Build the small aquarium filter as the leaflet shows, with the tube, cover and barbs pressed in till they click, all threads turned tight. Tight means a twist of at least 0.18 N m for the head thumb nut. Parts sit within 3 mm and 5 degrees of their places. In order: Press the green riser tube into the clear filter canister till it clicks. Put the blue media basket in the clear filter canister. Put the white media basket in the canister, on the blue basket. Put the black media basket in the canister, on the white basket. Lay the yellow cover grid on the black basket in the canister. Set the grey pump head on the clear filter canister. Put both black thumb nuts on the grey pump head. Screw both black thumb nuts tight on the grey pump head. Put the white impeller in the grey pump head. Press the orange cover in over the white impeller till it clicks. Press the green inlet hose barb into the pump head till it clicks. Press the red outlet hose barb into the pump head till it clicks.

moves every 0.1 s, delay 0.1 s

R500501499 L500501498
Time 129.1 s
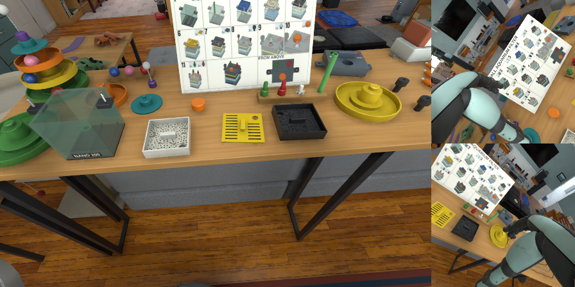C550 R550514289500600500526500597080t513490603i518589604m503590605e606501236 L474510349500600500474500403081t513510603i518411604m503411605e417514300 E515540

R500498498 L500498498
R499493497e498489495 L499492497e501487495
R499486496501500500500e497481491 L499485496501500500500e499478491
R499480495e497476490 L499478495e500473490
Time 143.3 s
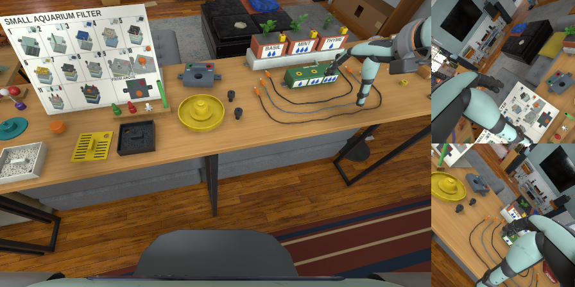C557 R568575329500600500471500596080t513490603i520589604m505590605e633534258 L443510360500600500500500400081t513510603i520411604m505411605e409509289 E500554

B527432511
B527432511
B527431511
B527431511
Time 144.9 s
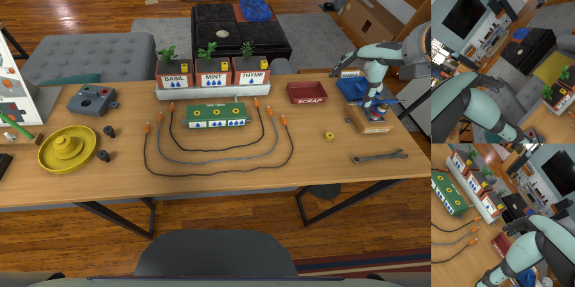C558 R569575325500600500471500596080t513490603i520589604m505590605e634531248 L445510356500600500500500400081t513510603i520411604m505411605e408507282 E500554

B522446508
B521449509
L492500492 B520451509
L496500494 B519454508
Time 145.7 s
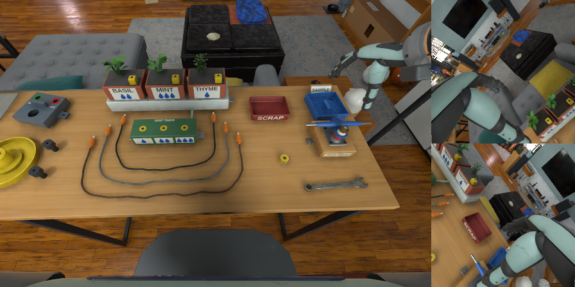C558 R567575323500600500471500596080t513490603i520589604m505590605e631531246 L443509354500600500500500400081t513510603i520411604m505411605e403507279 E500554

B512470505
B510473505
B509476504
B508480503
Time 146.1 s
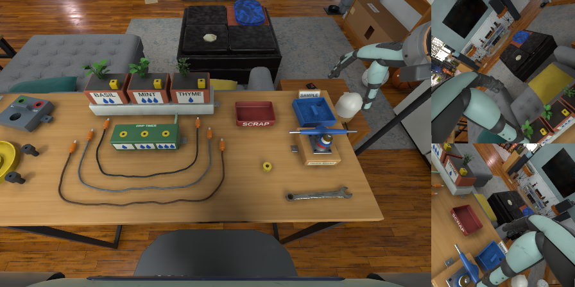C558 R567575323500600500471500596080t513490603i520589604m505590605e630531246 L443509354500600500500500400081t513510603i520411604m505411605e402507279 E500554

B507484503
B505487502
B503490501
B502494501
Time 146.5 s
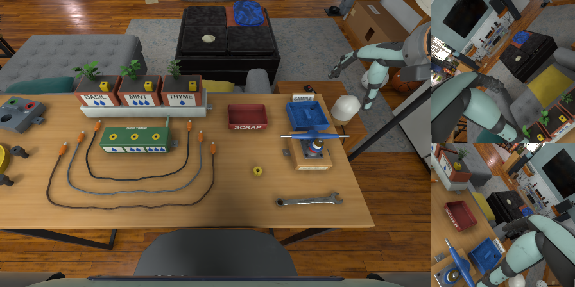C558 R567575323500600500471500596080t513490603i520589604m505590605e629531245 L443509354500600500500500400081t513510603i520411604m505411605e402507278 E500554

hold
hold
hold
hold
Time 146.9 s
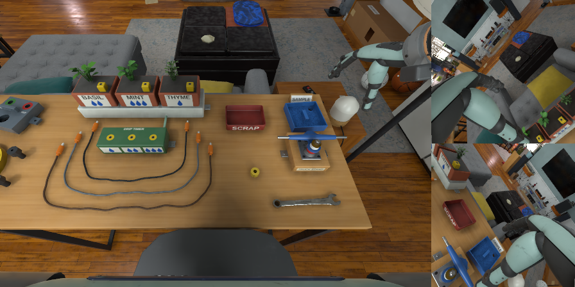C558 R567574323500600500471500596080t513490603i520589604m505590605e629531245 L443509354500600500500500400081t513510603i520411604m505411605e402507279 E500554

hold
hold
hold
hold
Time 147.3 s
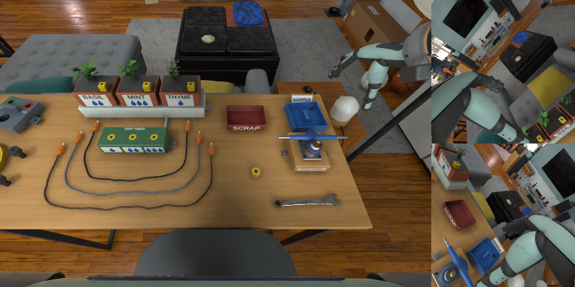C558 R567575323500600500471500596080t513490603i520589604m505590605e629531245 L443509354500600500500500400081t513510603i520411604m505411605e402507279 E500554

hold
R499501499i500499500 L498502495
R502502508500501500500t500506501i500491501m500494500 L496508490500502500500
R505503520500503500500t500511501i500486501m500488500 L494516484500504500500
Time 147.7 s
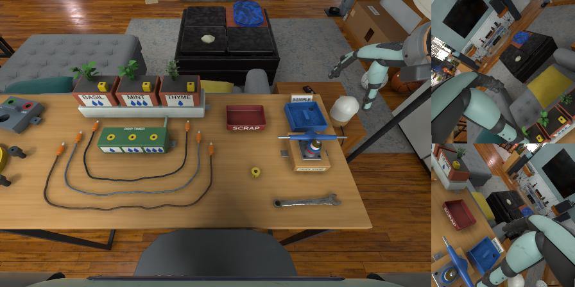C558 R567575324500600500471500596080t513490603i520588605m505589605e629531247 L443510353500600500500500400081t513510603i520411604m505411605e400507278 E500554

R507507531500508500500t500512501i500487500m500488500 L493528483500505499500
R509512537501514500500t500512500i500488500m500488500 L492537483500505499500
R509518536501521500500t500511500i500488500m500488500 L492543484500505500500
R508522531501526500500t500512500i500488500m500488500 L493546485499505500500
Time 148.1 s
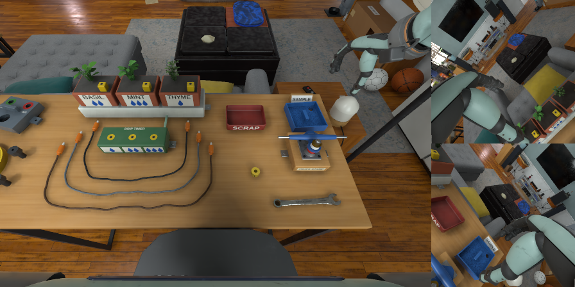C558 R571579339499600499487501599055t513505605i520570605m505574605e626537259 L440524347500600501493501400081t513510603i520411604m505411605e388516272 E500554

R506524524501528500500t500512500i500495500m500489500 L494547485499506499500
R505524518501528500500t500504500i500496500m500495500 L495547485500506499500
R503524514500528500500t500503500m500496500 L495547486500505500500
R503524512500528500500t500503499m500497499 L494547486499505500500
